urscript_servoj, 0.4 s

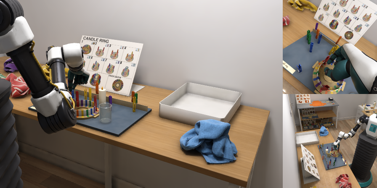R joints -1 22 123 18 -81 35, 434 -286 132, 7 25 -96, 95 -30 -1, 3, tips 16 34 123, 16 60 124, 6 43 73, -10 40 65, -21 39 59. Torso joints 461. Base. Camera -816 -521 586, 93 -5 -36, -4 -100 3
servoj([-0.0193, 0.3892, 2.1507, 0.3163, -1.4119, 0.6131])
rq_move(246)
set_thumb([0.016, 0.034, 0.123])
set_index([0.016, 0.060, 0.124])
set_middle([0.006, 0.043, 0.073])
set_ring([-0.010, 0.040, 0.065])
set_little([-0.021, 0.039, 0.059])
set_torso([0.461])
set_base([0.000, 0.000, 0.0000])

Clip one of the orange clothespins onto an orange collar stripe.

servoj([0.3821, 0.2467, 1.7361, 0.4669, -1.5230, -0.1437])
rq_move(231)
set_thumb([0.015, 0.030, 0.124])
set_index([0.015, 0.064, 0.125])
set_middle([0.006, 0.043, 0.074])
set_ring([-0.010, 0.040, 0.066])
set_little([-0.022, 0.039, 0.060])
set_base([0.000, 0.000, 0.0003])
